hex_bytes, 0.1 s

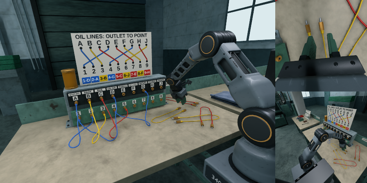R 275 364 876, 36 90 24, 55 0 -83, 31. Base. Camera 452, -2 30 95, 100 5 0

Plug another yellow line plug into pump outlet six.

8037FF86E800800800AC6800800800
